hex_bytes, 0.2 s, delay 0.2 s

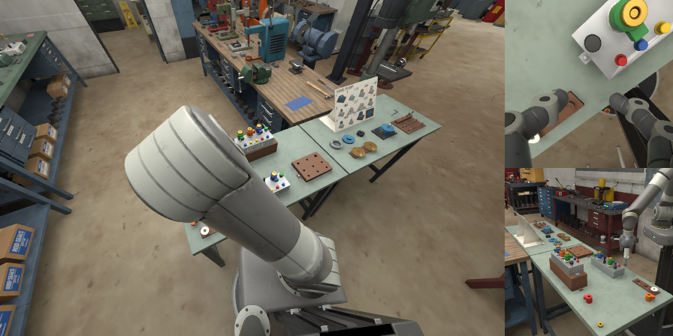R -60 727 373, 5 100 -1, 96 -5 -27, 49, tips 0 -37 176, 30 124 158, 0 36 178, -30 122 160. Base. Camera 867, 0 81 59, 100 0 0

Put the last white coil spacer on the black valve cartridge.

6D65DA8867EA83A2FDACC800800800800800800800800800800800800800800800
